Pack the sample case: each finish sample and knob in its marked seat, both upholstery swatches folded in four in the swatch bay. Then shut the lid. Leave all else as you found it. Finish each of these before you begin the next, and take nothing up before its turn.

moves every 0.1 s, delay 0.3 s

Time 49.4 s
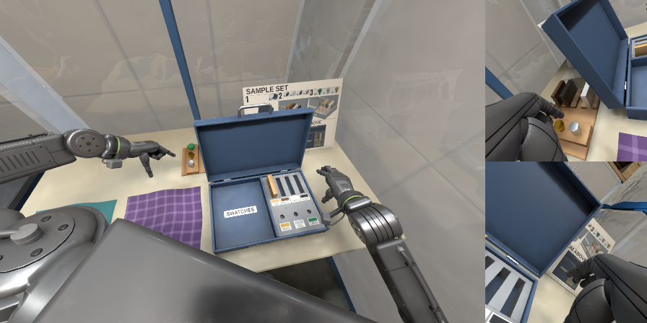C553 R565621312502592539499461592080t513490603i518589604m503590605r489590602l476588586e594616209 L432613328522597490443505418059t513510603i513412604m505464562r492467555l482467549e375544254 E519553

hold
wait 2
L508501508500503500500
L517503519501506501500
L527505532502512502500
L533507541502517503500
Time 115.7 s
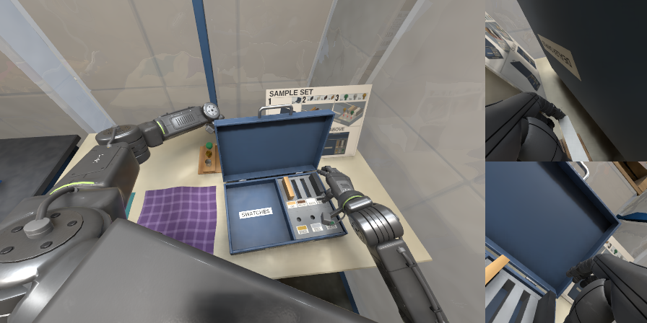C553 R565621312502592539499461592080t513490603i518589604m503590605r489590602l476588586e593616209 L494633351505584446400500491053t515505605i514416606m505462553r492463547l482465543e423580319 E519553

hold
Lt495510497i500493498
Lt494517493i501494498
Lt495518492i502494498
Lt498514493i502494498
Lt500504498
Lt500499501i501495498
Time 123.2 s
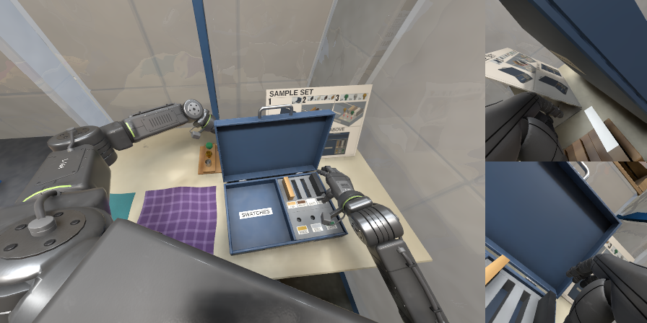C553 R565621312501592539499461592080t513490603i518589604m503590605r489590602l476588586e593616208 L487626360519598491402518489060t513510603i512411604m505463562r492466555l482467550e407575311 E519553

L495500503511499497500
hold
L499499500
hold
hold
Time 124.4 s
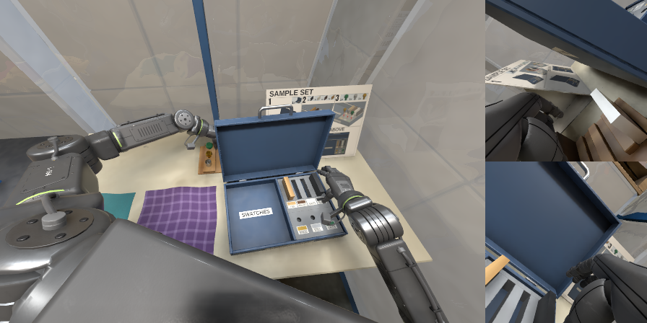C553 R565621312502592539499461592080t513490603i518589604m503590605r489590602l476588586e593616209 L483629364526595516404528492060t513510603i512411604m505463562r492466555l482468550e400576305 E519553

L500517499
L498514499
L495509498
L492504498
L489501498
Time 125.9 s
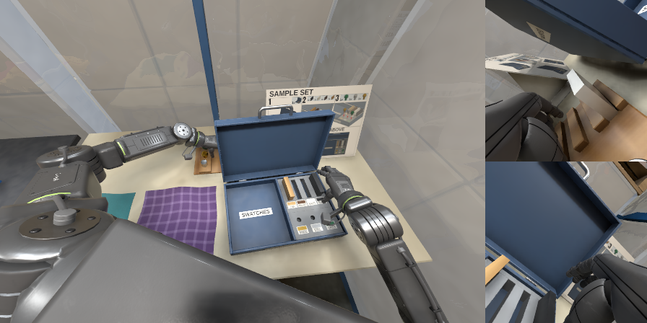C553 R565621312502592539499461592080t513490603i518589604m503590605r489590602l476588586e593616209 L477642363526595516404528492059t513509604i512411604m505463562r492466555l482468550e400581302 E519553

Lt500504499
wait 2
L494499499
L487499498
L478499497
L473499497
L470499496
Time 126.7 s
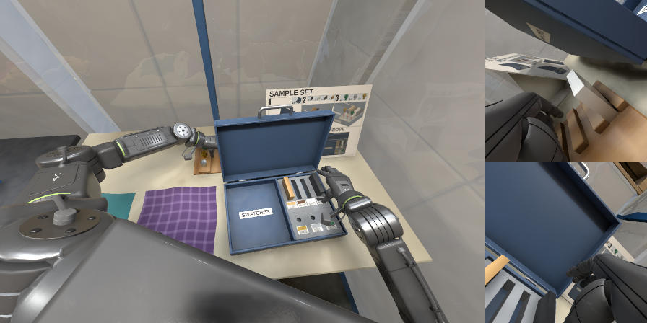C553 R565621312502592539499461592080t513490603i518589604m503590605r489590602l476588586e593616208 L477642363526595516404528492061t513511603i512411604m505463562r492466555l482468550e400581302 E519553

L468499497
L468500496t500502499
L469500496
L469499496
L469499496e491490494
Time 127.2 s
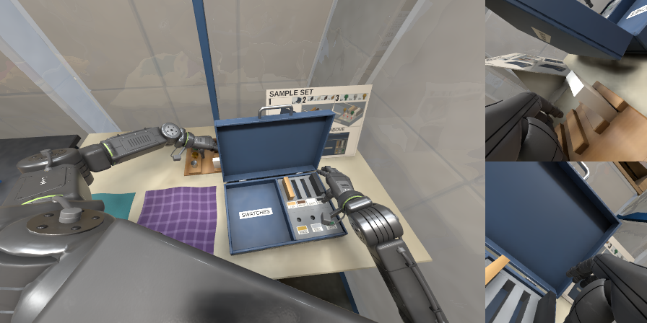C553 R565621312502592539499461592080t513490603i518589604m503590605r489590602l476588586e593616209 L466642362526595516404528492061t513511603i512411604m505463562r492466555l482468550e395579298 E519553

L468499496
L469499496t500502500
L469499496
L470499497
L474500497
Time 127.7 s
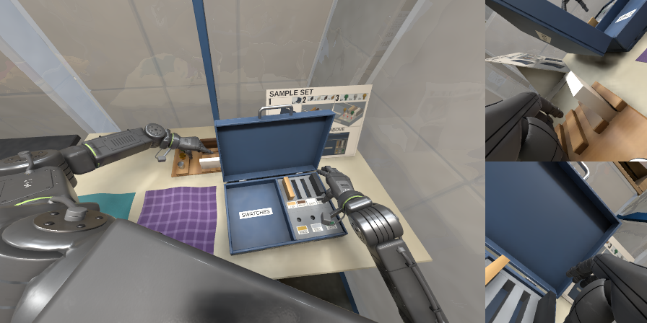C553 R565621312502592539499461592080t513490603i518589604m503590605r489590602l476588586e593616209 L452642361526595516404528492061t513511603i512411604m505463562r492466555l482468550e390575294 E519553

L479500497
L487498498
L493495498
L499488499t499502499
L501479499
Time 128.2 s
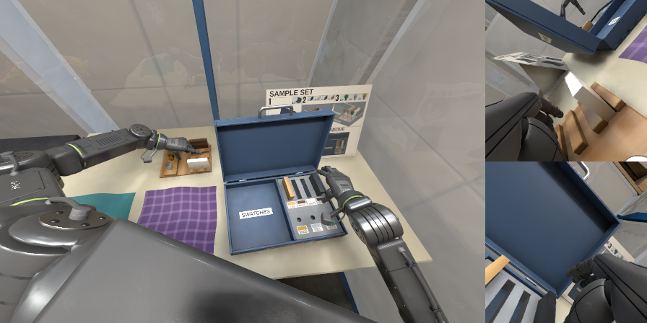C553 R565621312502592539499461592080t513490603i518589604m503590605r489590602l476588586e593616209 L440642360526595516404528492060t513510603i512411604m505463562r492466555l482468550e388573291 E519553

L502468499
L501460498t500499501
L501457499
L501458499
L501466499
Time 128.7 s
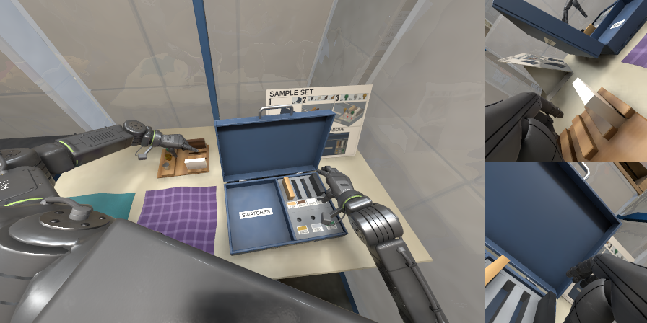C553 R565621312502592539499461592080t513490603i518589604m503590605r489590602l476588586e593616209 L439636360526595516404528492062t512512602i512411604m505463562r492466555l482468550e386569290 E519553

L500473499
L500484499
hold
hold
L501499498
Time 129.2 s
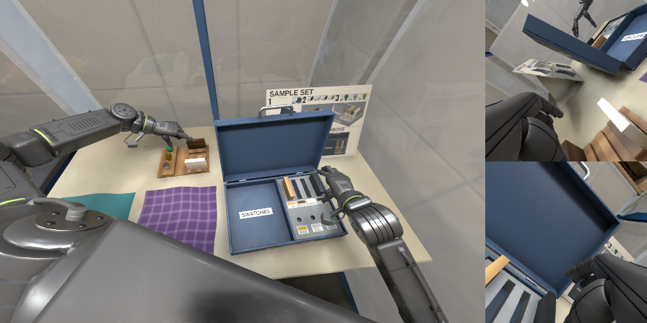C553 R565621312502592539499461592080t513490603i518589604m503590605r489590602l476588586e593616209 L439620360526595516404527492061t512511603i512411604m505463562r492466555l482468550e383561287 E519553

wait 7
R501498499 L501497499
R501492499e500492501 L501491499e500492501
R501483499e500483501 L501482499e500483501
R500474499e500476501 L500473499e500475500
R500469498e501473502 L500469498e500472500
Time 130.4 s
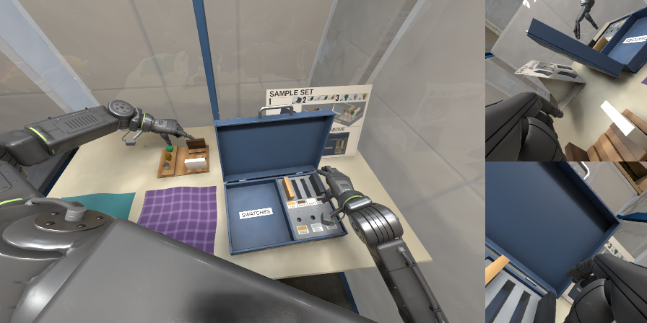C553 R565621312502592539499461592080t513490603i518589604m503590605r489590602l476588586e593616209 L439618360526595516404528492061t513511603i512411604m505463562r492466555l482468550e383560287 E519553

R500468498e501473503 L500468498e500472500
R501471499e501474502 L501470499e500474500
R501477499e499475499 L501476499e501477501
R501486499e498480497 L501486499e501483502
hold
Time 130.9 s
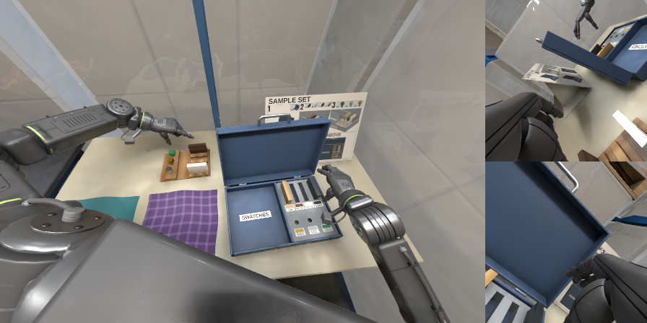C553 R565619312502592539499461592080t513490603i518589604m503590605r489590602l476588586e594616209 L439617360526595516404528492061t513511603i512411604m505463562r492466555l482468550e383560287 E519553

hold
hold
hold
hold
hold
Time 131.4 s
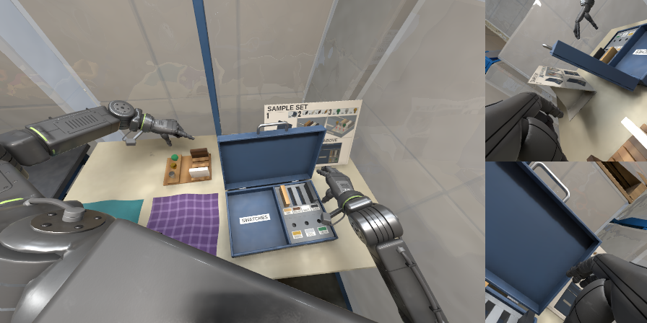C553 R565621312502592539499461592080t513490603i518589604m503590605r489590602l476588586e593616209 L439618360526595516404528492061t513511603i512411604m505463562r492466555l482468550e383560287 E519553

L499499498499499501500
L497502496497498502500
L493506494493495505500
L488510491489492507500
L483513489486487510500
L478515487483483512500
L473517485480479514500
L468518484479474516500
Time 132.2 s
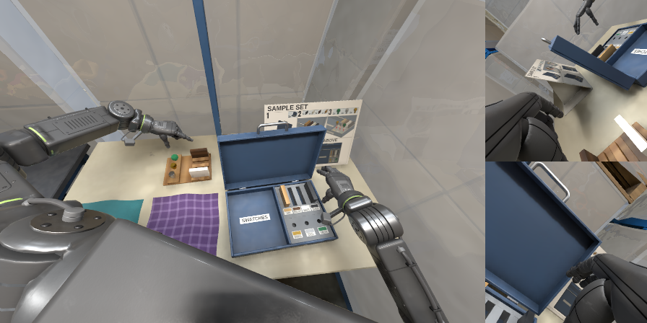C553 R565621312502592539499461592080t513490603i518589604m503590605r489590602l476588586e593616209 L436620358521597510404522485061t513511603i512411604m505463562r492466555l482468550e383560287 E519553

L463519483479470518500
L459518482481465520500
L456517482483461520500
Re501500500 L454515483486457520500e495489488
L453512485490454519500
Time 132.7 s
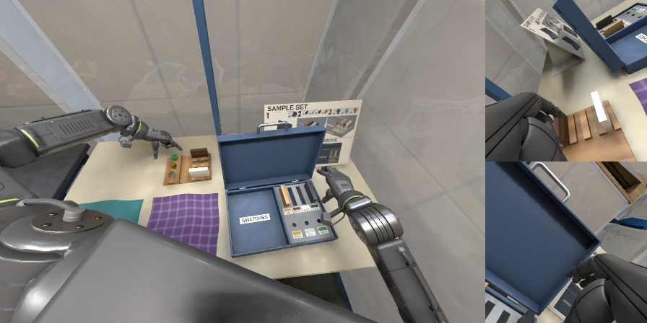C553 R565621312502592539499461592080t513490603i518589604m503590605r489590602l476588586e593616209 L423628352501599485413493452061t512511603i512411604m505463562r492466555l482468550e381556284 E519553

L452509487495453519500
L452508488499452518500
L453505489504453516500e495490486
L454502491508455514500e495492484
L457500492512457512500e496492485
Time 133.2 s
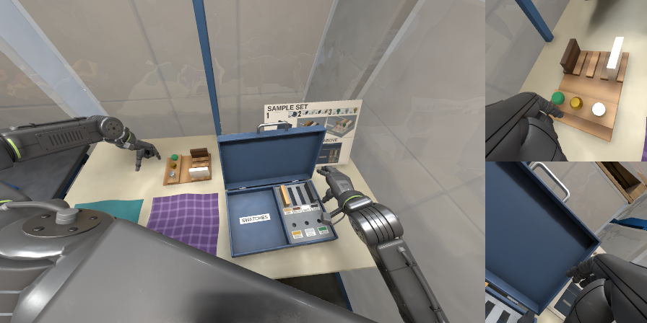C553 R565621312502592539499461592080t513490603i518589604m503590605r489590602l476588586e594616209 L403635345491592462464461415061t512511603i512411604m505463562r492466555l482468550e379551279 E519553

L460498494514460510500e496493485
L465496495516464508500
L469495496517468506500
L473494496517472504500
L478494496516477503500
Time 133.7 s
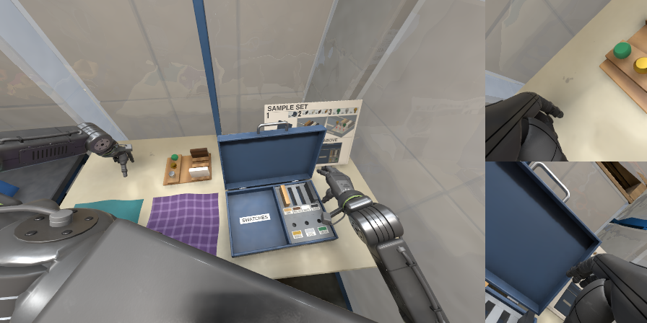C553 R565621312502592539499461592080t513490603i518589604m503590605r489590602l476588586e594616209 L383636341497595468532471410061t512511603i512411604m505463562r492466555l482468550e377546273 E519553

L482494496514481502500
L487495497512485501500
L491496498510489500500
L494497498506493500500
hold
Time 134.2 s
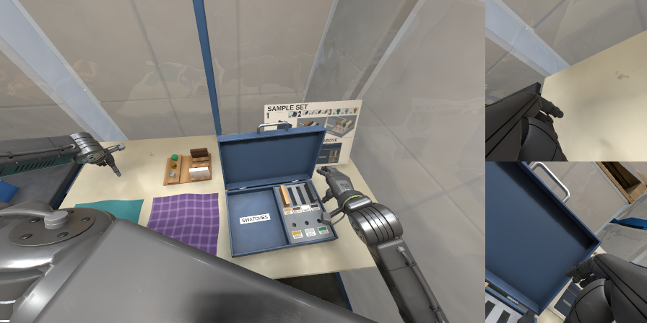C553 R565621312502592539499461592080t513490603i518589604m503590605r489590602l476588586e594616209 L372635341500600491567493426061t512511603i512411604m505463562r492466555l482468550e376544268 E519553

L499498498
L500498499501500500500
hold
L501499499
hold
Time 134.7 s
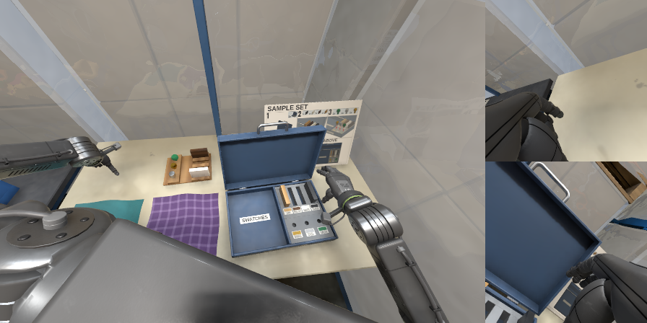C553 R565621312502592539499461592080t513490603i518589604m503590605r489590602l476588586e594616209 L369634341500600499574500433061t512511603i512411604m505463562r492466555l482468550e376543266 E519553

hold
B499500499
B495501492
B489502480
R500499497 B482503468
B475504457
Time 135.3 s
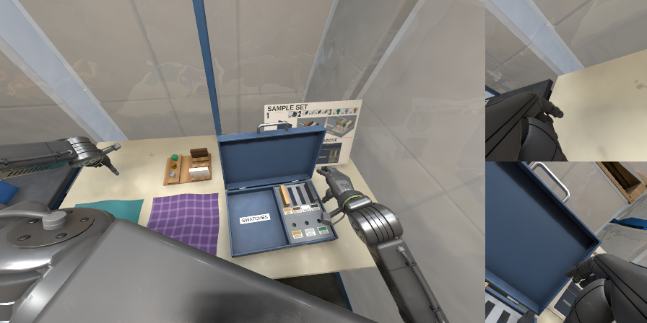C553 R565621312502592539499461592080t513490603i518589604m503590605r489590602l476588586e594616209 L369634341500600500574500433061t512511603i512411604m505463562r492466555l482468550e376543266 E519553

B469505447
B464507438
B461508431
B459508426
B457509424
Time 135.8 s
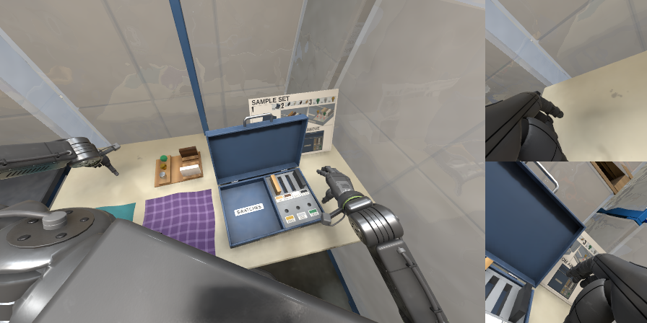C553 R565621312502592539499461592080t513490603i518589604m503590605r489590602l476588586e593616208 L369634341500600500574500433061t512511603i512411604m505463562r492466555l482468550e376543265 E519553

B456509424
B457509425
B460508428
B463508434
B467506442
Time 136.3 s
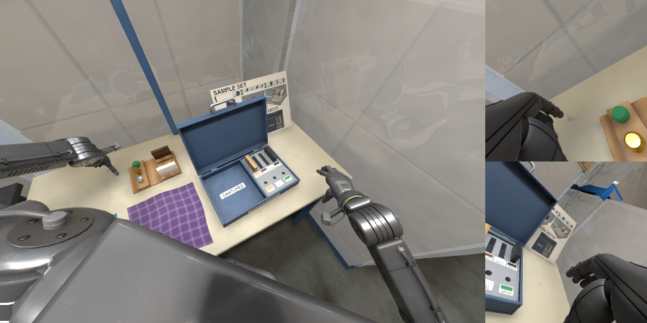C553 R565621312501592539499461592080t513490603i518589604m503590605r489590602l476588586e593616209 L369634341500600500574500433061t512511603i512411604m505463562r492466555l482468550e376543266 E519553

B472505451
B478504461
B484503472
B491501484
hold
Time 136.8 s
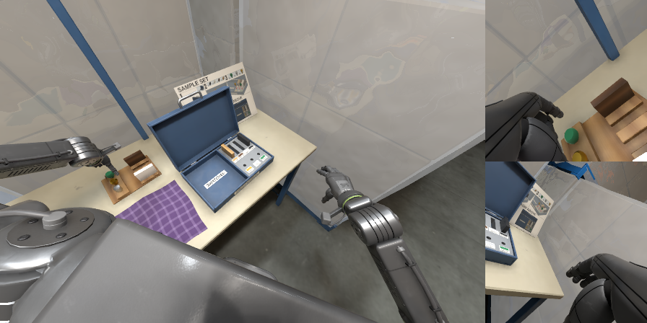C553 R565621312502592539499461592080t513490603i518589604m503590605r489590602l476588586e594616209 L369634341500600500574500433061t512511603i512411604m505463562r492466555l482468550e376543267 E519553

hold
hold
hold
hold
hold
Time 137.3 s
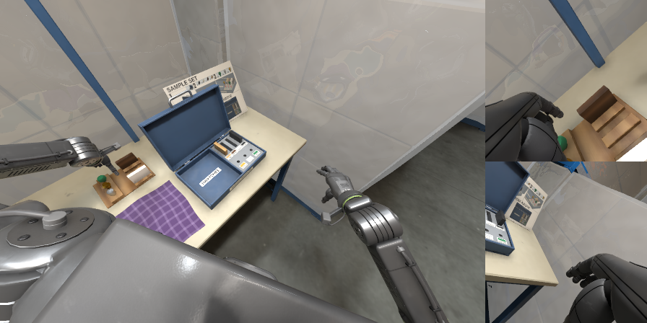C553 R565621312502592539499461592080t513490603i518589604m503590605r489590602l476588586e594616209 L369634341500600500574500433061t512511603i512411604m505463562r492466555l482468550e376543267 E519553

hold
hold
hold
hold
hold
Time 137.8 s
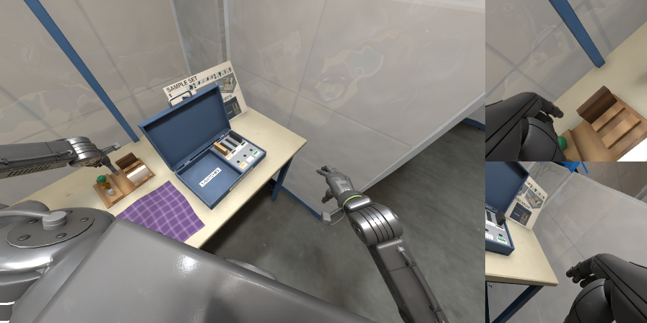C553 R565621312502592539499461592080t513490603i518589604m503590605r489590602l476588586e594616209 L369634341500600500574500433061t512511603i512411604m505463562r492466555l482468550e376543266 E519553

Li501500500m500500503
Li504500500m499497517
Li506499500m499482534
Li506499500m500460538
Lm501457525
Lm501464508
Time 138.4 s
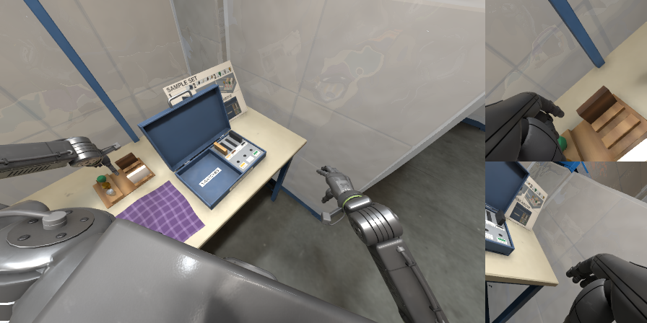C553 R565621312502592539499461592080t513490603i518589604m503590605r489590602l476588586e594616209 L369634341500600500574500433061t513511603i515411604m504463573r492466555l482468550e376543266 E519553

Lm501481500
hold
hold
Lm500499500
E514495
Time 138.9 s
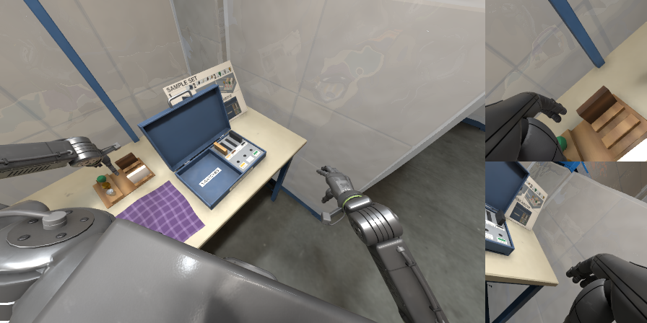C553 R565621312502592539499461592080t513490603i518589604m503590605r489590602l476588586e594616209 L369634341500600500574500433080t512511603i520410604m505412605r492466555l482468550e376543266 E519553

E540485
E569473
E586467
E581469
E555479
hold
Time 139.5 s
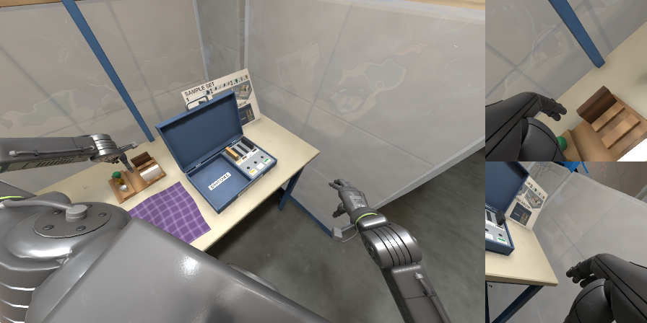C550 R575622302507592538511461591080t513490603i518589604m503590605r489590602l476588586e590617196 L385635357500600500564500424080t512511603i520410604m505411605r492466555l482468550e382544282 E527550

hold
hold
hold
hold
hold
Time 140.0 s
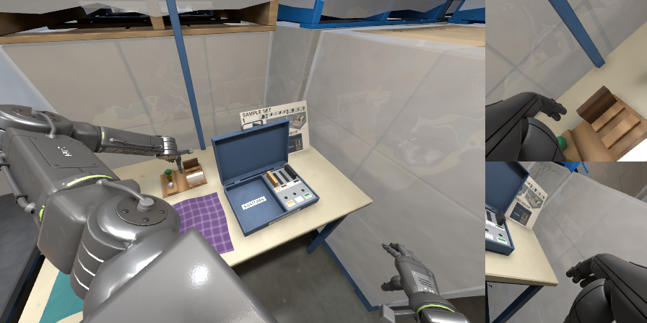C544 R593624276518592535537461584080t513490603i518589604m503590605r489590602l476588586e576619170 L426637383500600500540500408080t512511603i520410604m505411605r492466555l482468550e402547312 E543544

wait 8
L501500508t500492501i500507501m500504500
L503502518t500487501i500513501m500510500
L504504532t500485501i500515501m500513500
L505506541t500487500i500513500m500512500
L506510544501499500500t500487500i500513500m500512500
L506513542t500486500i500512500m500512500
L505515532t500486500i500512500m500512500
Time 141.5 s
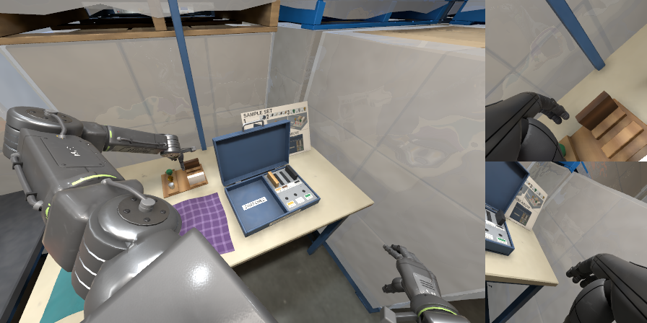C544 R593624276518592535537461584080t513490603i518589604m503590605r489590602l476588586e576619170 L427638389500600500540500408065t513499604i520423605m505420605r492466555l482468550e404550316 E543544

L503515521i500505500m500512500
L501510511t500497500i500505500m500505500
Lt500498500i500503500m500505500
Lt500497499m500502499
L500499499t501486496i499507498m500507498r500500499l501499498
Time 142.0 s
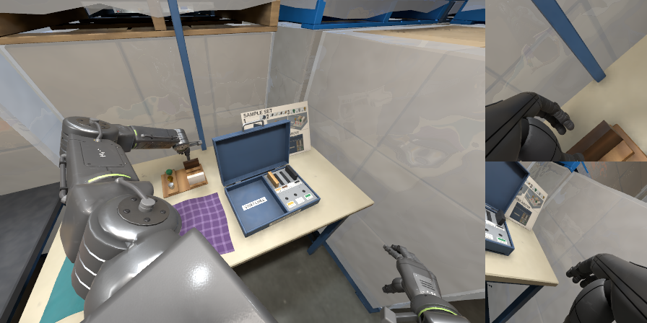C544 R593624275518592535537461584080t513490603i518589604m503590605r489590602l476588586e576619169 L429644405501600500540499409028t512480605i520441605m505438605r492466555l482468550e412560325 E543544

Lt500498500i500501500m500501500r500500501l501500500
Lt501492498i500505499m500504499r500500499l500500499
L500502499t500507502i501497501m500499501r500500501l500500501
L501508498m500499501
L501512498
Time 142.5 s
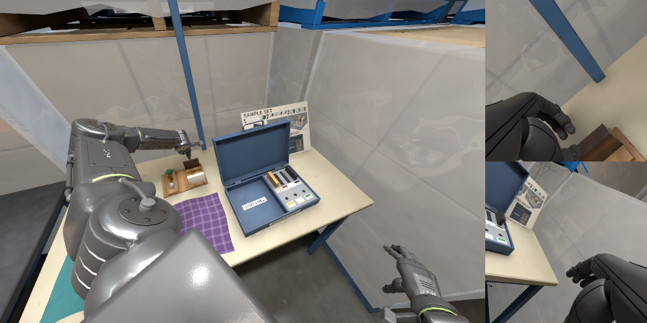C544 R593624275518592535537461584080t513490603i518589604m503590605r489590602l476588586e576619170 L430646407500600500540500409012t513471603i519447604m505445604r492466555l482467549e414561326 E543544

L501514498
L501513499
L500512499
L500509499
hold
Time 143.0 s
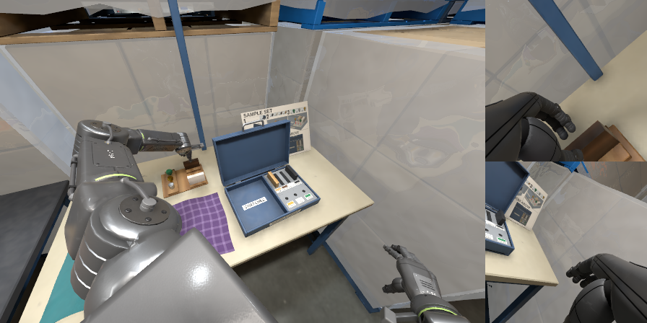C544 R593624275518592535537461584080t513490603i518589604m503590605r489590602l476588586e576619170 L430649407500600500540500409020t513477604i520444605m505444605r492466556l482467550e415563327 E543544

hold
L500499498
hold
hold
Lt500497500i500503500m500503500
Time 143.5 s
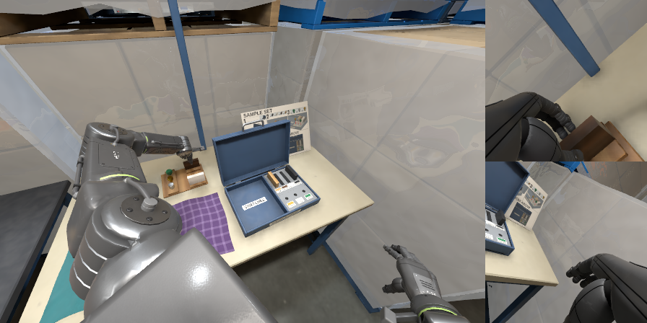C544 R593624275518592535537461584080t513490603i518589604m503590605r489590602l476588586e576619169 L430653407500600500540500409021t513477604i520444605m505444605r492466556l482467550e416565328 E543544

Lt500494500i500505500m500505500
Li500505500m500505500
Lt500495500i500505500m500505500
Lt500497499i500502499m500502499
Lt501489496i499504498m500505497r500500498l500500499
Lt502482493i498507497m499507496l500500498
Lt502480492i498509497m499509496r500500497l501500498
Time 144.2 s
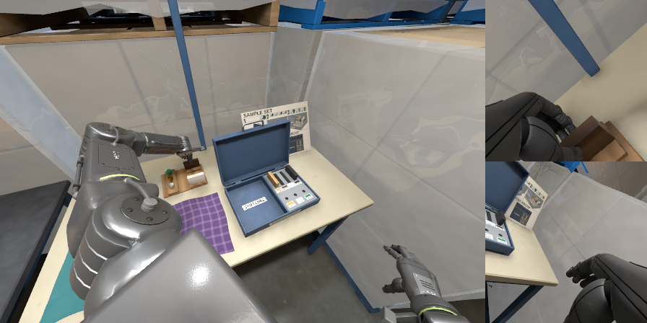C544 R593624275518592535537461584080t513490603i518589604m503590605r489590602l476588586e576619169 L430653407500600500540500409013t513474605i520448606m505448606r492466556l482467550e416565328 E543544

Lt501482493l501500498
Lr500500498l501500498
Lr500500498l500500498
Lr500500498l500500498
hold
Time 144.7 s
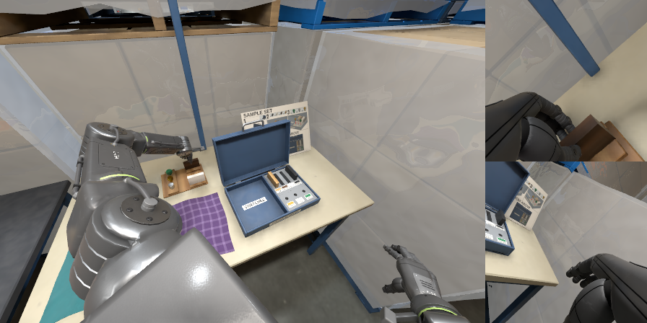C544 R593624275518592535537461584080t513490603i518589604m503590605r489590602l476588586e576619169 L430653406500600500540500409011t513472604i520448605m505448605r492466553l483467548e416565328 E543544

Lr500500498l500500498
hold
L500492499
L500480499r500499498l500499499
L504468491500502500500
L511461478500505500500
L520461464500509500500
